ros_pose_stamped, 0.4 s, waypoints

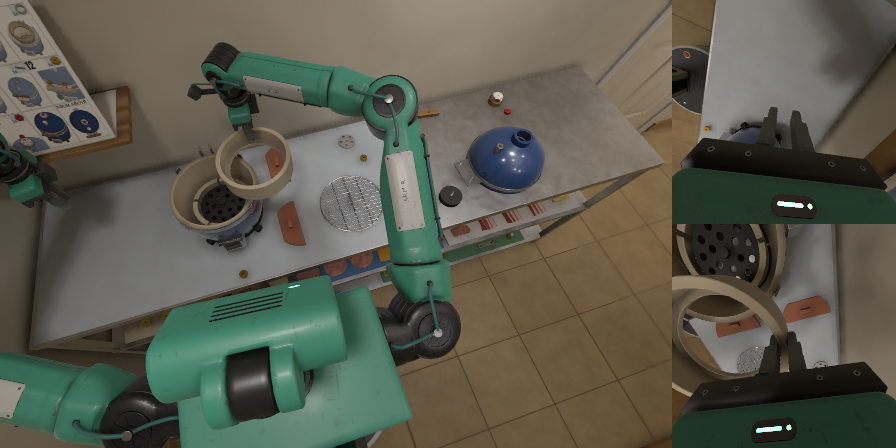R 676 -13 263, 2 0 -100, 100 -7 2, 11. L 585 450 281, -1 0 -100, 97 23 -1, 19. Base. Camera 45 -76 940, 40 -11 -91, -29 -96 -1
right_pose: {position: {x: 0.6764, y: -0.0133, z: 0.2632}, orientation: {x: 0.732, y: 0.681, z: 0.004, w: 0.007}}
right_gripper: {position: 0.0111}
left_pose: {position: {x: 0.5849, y: 0.4504, z: 0.2808}, orientation: {x: -0.620, y: -0.784, z: 0.002, w: 0.003}}
left_gripper: {position: 0.0192}
base: {forward: 0.0000, left: 0.0000, turn_left: 0.000}

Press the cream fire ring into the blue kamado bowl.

right_pose: {position: {x: 0.6748, y: 0.0913, z: 0.2497}, orientation: {x: 0.790, y: 0.613, z: 0.000, w: 0.000}}
right_gripper: {position: 0.0001}
left_pose: {position: {x: 0.5846, y: 0.4504, z: 0.2811}, orientation: {x: -0.620, y: -0.784, z: 0.002, w: 0.003}}
